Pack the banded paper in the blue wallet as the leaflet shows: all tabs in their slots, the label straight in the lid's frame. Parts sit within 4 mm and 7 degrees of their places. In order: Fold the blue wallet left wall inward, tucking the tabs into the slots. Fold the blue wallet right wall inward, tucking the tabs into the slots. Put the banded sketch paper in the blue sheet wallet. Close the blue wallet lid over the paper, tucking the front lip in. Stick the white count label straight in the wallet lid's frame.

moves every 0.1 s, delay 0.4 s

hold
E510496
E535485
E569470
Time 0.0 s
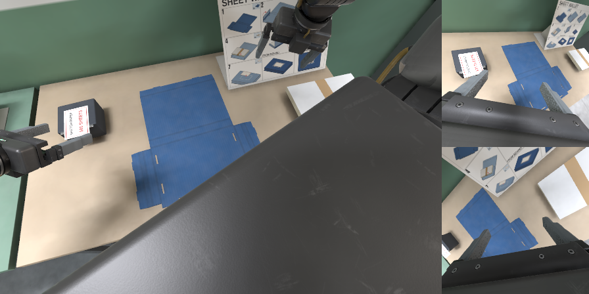C564 R536603359486596524598517489110e595499339 L413607307528563572595489472110e357585215 E464564

E598457
E612451
E605454
E580465
hold
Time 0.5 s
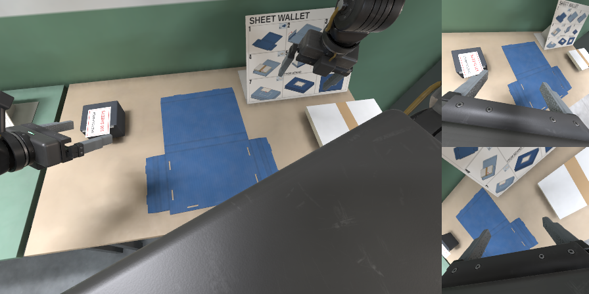C560 R557604350490596526595517473110e612501320 L427608319540563566589489457110e356587238 E474560

hold
hold
hold
hold
hold
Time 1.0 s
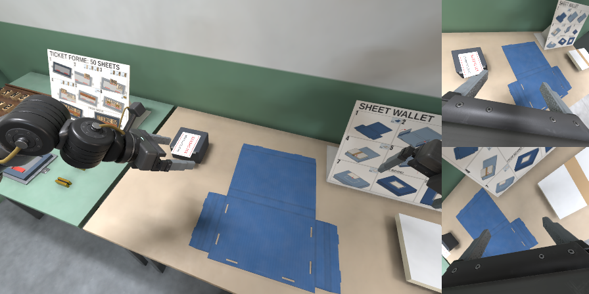C548 R603609310502596528573517434110e640505260 L473612339565563542562489422110e373591296 E499548

hold
B497500497
B488500488
B474501473
R501499495 B460502458
L503496493 B449502448
R502498493 B442503443
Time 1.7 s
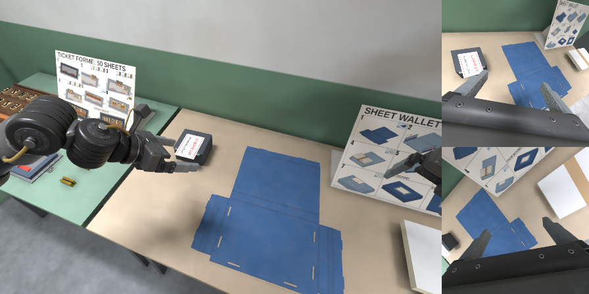C548 R604609308503596527573517433110e640505258 L474612339565564541561488421110e374591297 E500548

B438503438
R499499499 B440503439
B445503445
B455502455
R499500503 B467501468
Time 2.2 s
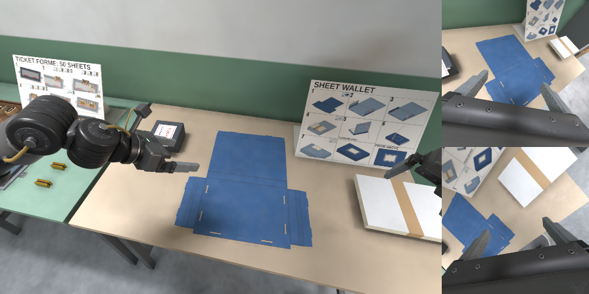C548 R604609309503596528573517433110e639505265 L475612339565564541561489421110e372591298 E500548

B481501482
R498501506
L497503505
R498501504
hold
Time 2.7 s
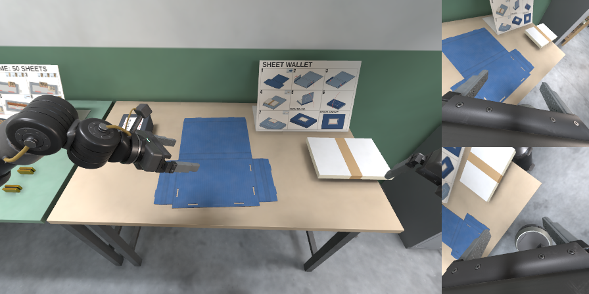C548 R605608309503596528573518433110e640506261 L475612340565563542561489421110e373591300 E500548

hold
hold
hold
hold
hold
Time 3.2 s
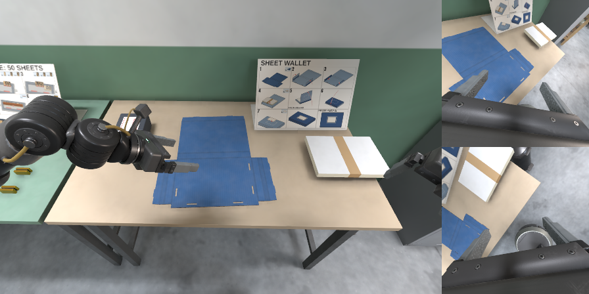C548 R604609308503596527573517433110e640505257 L474612339565563541561489421110e374591297 E500548

hold
hold
R498502502503499504500 L498502501499498501475
R495505505506497508500 L496506503498497501500
R492510507508494513500 L495510505497496502500
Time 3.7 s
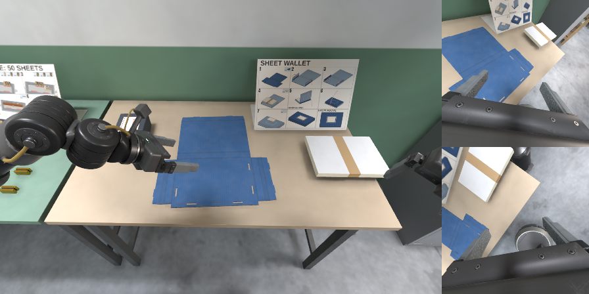C548 R604609308503596527573517433110e640505257 L474612339565563541561489421110e374591297 E500548

R488514508510492516500 L494513506496495502500
R479519510511489520500e533581463 L492515507495493503500
R470522512511486522460e522569473 L489517508495493503500
R466521514509486517460e513565490 L489516508495493503500
R469517514506490510460e506583503 L490514508496494503500
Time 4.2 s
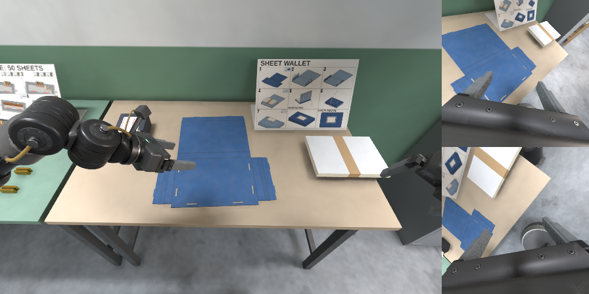C548 R602611310489593535573532439110e648515250 L473615341562566542564487424086e375591298 E500548

R470515513504492505460e499597509 L492512507496495502500e501496503
R469516515503493503460e487598523 L492512506496494503500e499492503
R465521518501494500460e477582540 L491515506495493503500e500492504
R458522522500495499460e472562553 L489517508495492504500e502495504
R454524525498495497463e471539558 L487520510494491504500e503497506
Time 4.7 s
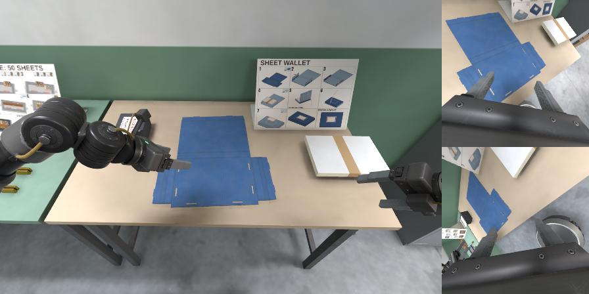C548 R588621317457580542570559461073e658553241 L468623344554572543573485433085e375592298 E500548

R454524525497496497500e472523557 L487520510493491503500e503493506
R455523524497496497500e472512554 L487519509493491503500e502492506
R455521523497495498500e469510551 L487519508494491504500
R454519523498494498500e466506550 L489519507494491504500
R453517523498494497500e464503548 L489519508494491504500e506494508
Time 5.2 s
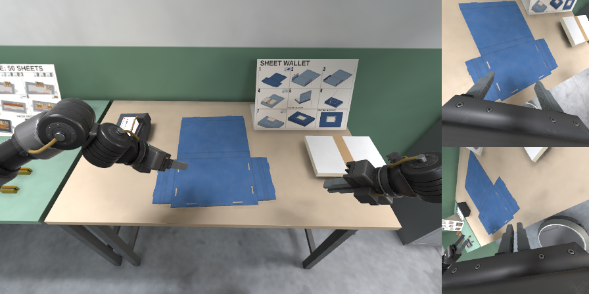C548 R568632327453580538574559469001e647590261 L463631348544579542582484445085e376589300 E500548

R453516525499494496500e461501547 L488519509494491504500e505490509
R453515526500494496500e457504542 L487519509494491504500
R453516525500494496500 L488519507493491504500
R453517524501494496500 L489519506493491504500e509496508
R453519523501495496500 L489520506494491504500e509494509
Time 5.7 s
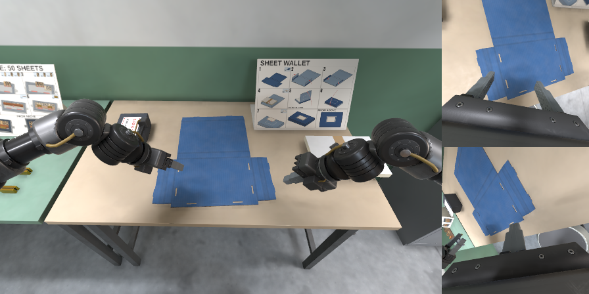C548 R544642339453583529580554474000e631594287 L457641353533586539590484461085e378587303 E500548

R453521522501497496500 L490520507494491504500
R453522521501498496500 L491521506494491504500
R455521520501498496500 L491520505494492504500
R458520518501499496500 L493520503494492504500
R463517517501499496500 L495518502495492503500e513498508
